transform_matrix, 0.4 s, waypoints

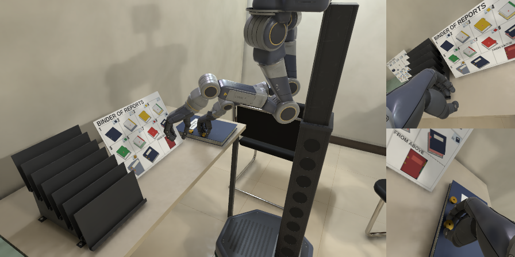R 403 -84 42, 0 0 -100, 98 -21 0, 17, tips 15 33 123, 21 65 125, 4 64 124, -13 62 121, -27 64 109. L 343 302 241, 0 0 -100, -97 -26 0, 20, tips 15 -29 124, 21 -64 126, 4 -64 125, -12 -65 122, -28 -67 109. Base. Camera -96 1077 739, 39 -80 -47, -90 -44 -1
right matrix: 0.207 0.978 -0.004 0.403 0.978 -0.207 0.002 -0.084 0.001 -0.004 -1.000 0.042; gripper: 0.017; thumb: 0.015 0.033 0.123; index: 0.021 0.065 0.125; middle: 0.004 0.064 0.124; ring: -0.013 0.062 0.121; little: -0.027 0.064 0.109
left matrix: 0.261 -0.965 -0.002 0.343 -0.965 -0.261 0.000 0.302 0.000 0.002 -1.000 0.241; gripper: 0.020; thumb: 0.015 -0.029 0.124; index: 0.021 -0.064 0.126; middle: 0.004 -0.064 0.125; ring: -0.012 -0.065 0.122; little: -0.028 -0.067 0.109
base: 0.000 0.000 0.000

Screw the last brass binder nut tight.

right matrix: 0.525 0.851 0.000 0.405 0.851 -0.525 -0.004 -0.084 -0.003 0.002 -1.000 0.043; gripper: 0.001; thumb: 0.018 0.057 0.114; index: 0.020 0.050 0.120; middle: 0.004 0.057 0.122; ring: -0.013 0.060 0.121; little: -0.027 0.062 0.109
left matrix: 0.263 -0.965 -0.009 0.343 -0.965 -0.263 0.001 0.302 -0.004 0.008 -1.000 0.241; gripper: 0.019; thumb: 0.015 -0.030 0.124; index: 0.021 -0.065 0.126; ring: -0.013 -0.064 0.122
base: 0.000 0.000 -0.001
